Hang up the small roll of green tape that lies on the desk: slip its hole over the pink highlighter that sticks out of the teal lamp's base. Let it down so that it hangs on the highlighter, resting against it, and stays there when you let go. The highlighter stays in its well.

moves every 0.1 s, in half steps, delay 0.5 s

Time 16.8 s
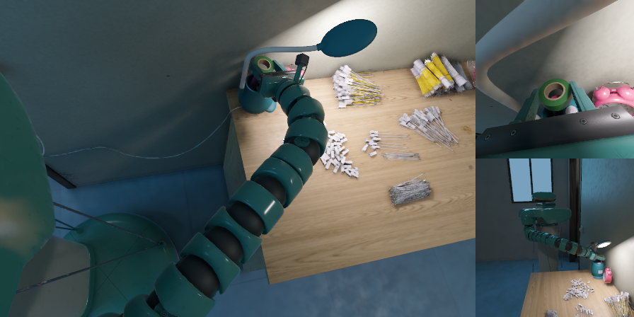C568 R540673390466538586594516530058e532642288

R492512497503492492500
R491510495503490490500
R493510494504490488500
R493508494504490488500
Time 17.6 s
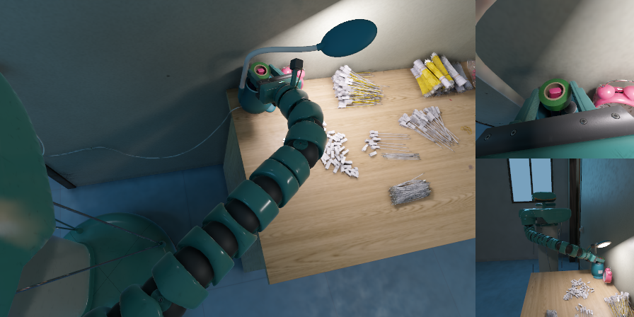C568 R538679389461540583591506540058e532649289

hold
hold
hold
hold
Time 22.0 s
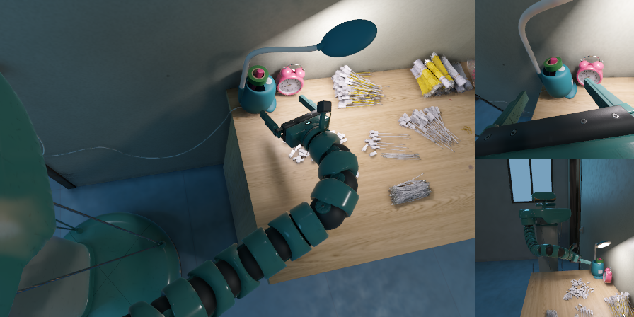C568 R552675358459540582589499545110e541664267

hold
hold
hold
hold
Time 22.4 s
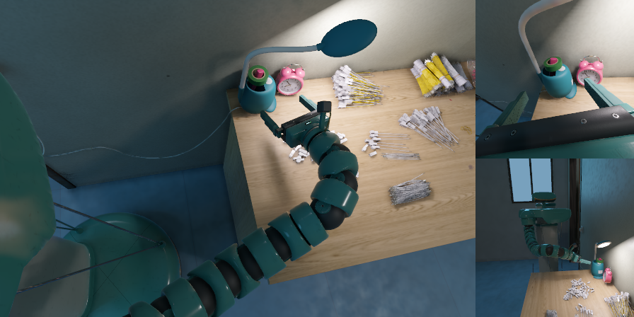C568 R552675358460540582590499545110e541664267

hold
hold
hold
hold
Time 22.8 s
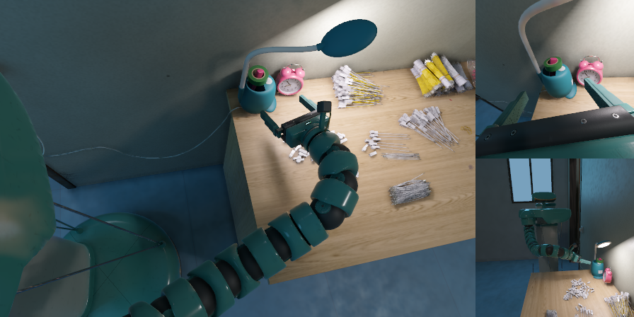C568 R552675358460540582590499545110e541664267

hold
hold
hold
hold
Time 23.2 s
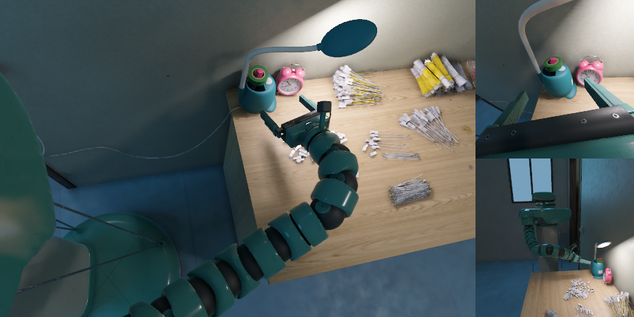C568 R552675358460540582590499545110e541664267

done
